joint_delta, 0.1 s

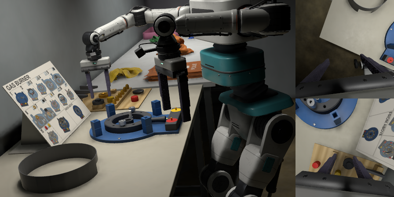R joints 96 50 -105 79 -84 81 -41, 533 -340 81, 0 1 -100, 94 -34 0, 67. L joints 113 69 -107 96 -81 94 -151, 449 410 178, 0 0 -100, 5 -100 0, 128. Torso joints 344. Base. Camera 867 1586 587, -26 -92 -28, -94 31 -14

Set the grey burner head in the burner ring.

R487514503446498497435500 B500500500
